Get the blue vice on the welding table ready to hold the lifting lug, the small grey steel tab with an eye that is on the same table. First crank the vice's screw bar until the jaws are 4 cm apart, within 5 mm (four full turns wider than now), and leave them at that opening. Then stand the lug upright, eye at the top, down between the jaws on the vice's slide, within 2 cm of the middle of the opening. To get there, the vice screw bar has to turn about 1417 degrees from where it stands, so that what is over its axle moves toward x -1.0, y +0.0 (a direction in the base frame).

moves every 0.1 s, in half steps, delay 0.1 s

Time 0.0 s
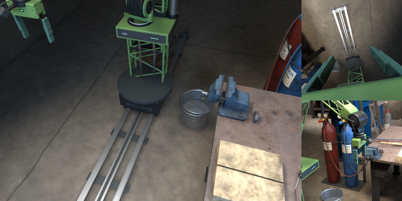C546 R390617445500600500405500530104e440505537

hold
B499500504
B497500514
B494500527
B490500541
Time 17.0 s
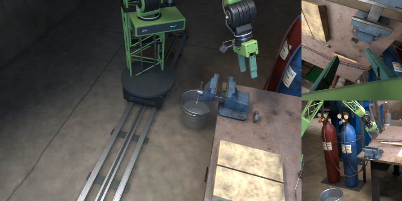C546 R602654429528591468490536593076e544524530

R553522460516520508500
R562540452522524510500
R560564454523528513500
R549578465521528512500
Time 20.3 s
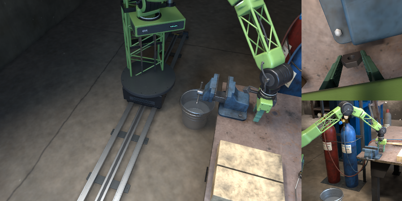C546 R618702418500600500531500595049e570570500

R495398502
R489398507
R477406517
R463414527
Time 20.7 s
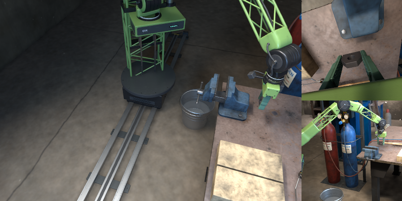C546 R617680419500600500531500595049e565557507

R446430538
R432450546
R423472553
R420486556
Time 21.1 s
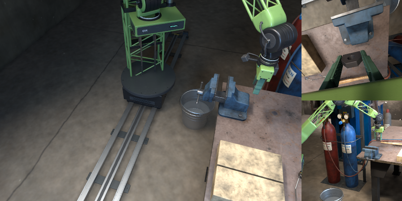C546 R604667428500600500531500595049e556542515

R417496557
R418502555
R429512549
R445522540
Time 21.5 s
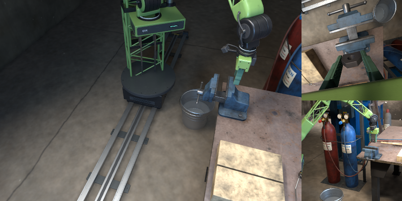C546 R587667440501600500531500595049e546531522

R466530524
R483530511
R494520504
R497506501
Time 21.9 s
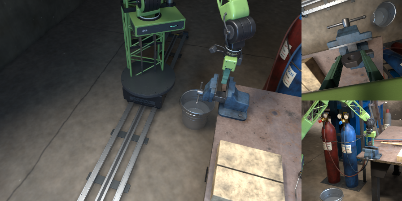C546 R580674444500600500531500595049e544531521

hold
hold
R502524501
R502552501
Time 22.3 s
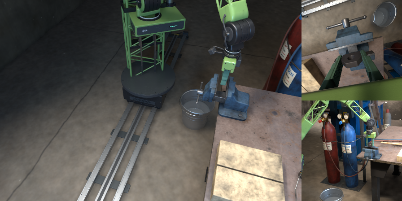C546 R580674444500600500531500595049e545532520

R500572500
R500570500
R500556500
R500544500
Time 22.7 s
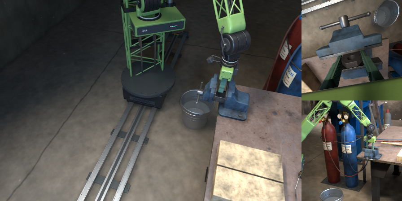C546 R580689444500600500531500595049e548540513

R499524502
R500514500
R500506500
hold
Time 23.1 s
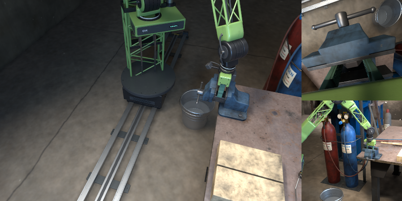C546 R580694444500600500531500595049e549542512

hold
R500500500
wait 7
R500500500500500500521
hold
hold
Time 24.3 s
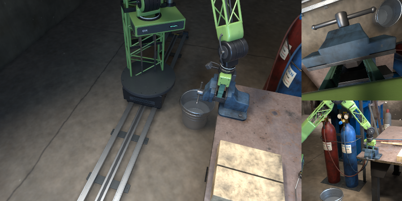C546 R580694444500600500531500595062e549542512

hold
R500494500
R500466500
R500436500
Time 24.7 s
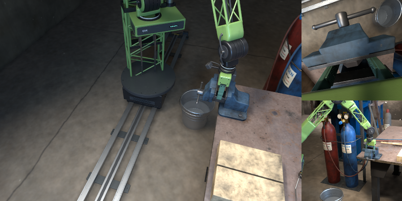C546 R580691444500600500531500595071e548540513

R500410500
R497398501
R485394505
R474402507
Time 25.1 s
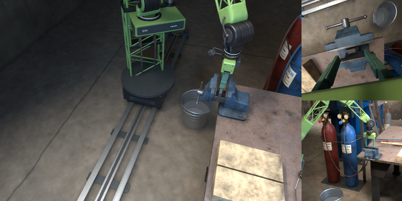C546 R579670445500600500531500595071e543529523

R462420512
R459440513
R474468507
hold
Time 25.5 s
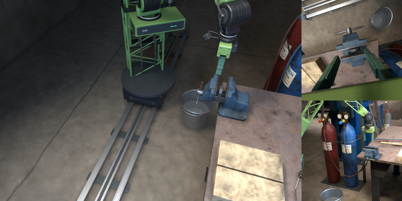C546 R571656447500600500531500595071e536521530

hold
hold
hold
hold
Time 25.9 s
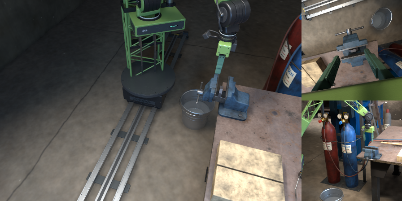C546 R572657447500600500531500595071e536521530

hold
hold
hold
hold
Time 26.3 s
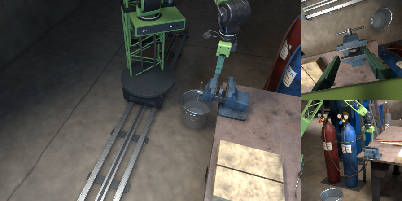C546 R572657447500600500531500595071e536521530

hold
hold
hold
hold
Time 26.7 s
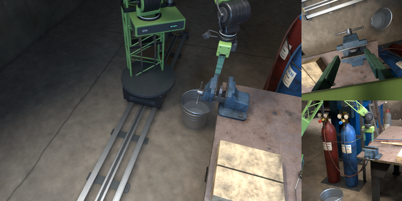C546 R572657447500600500531500595071e536521530

done
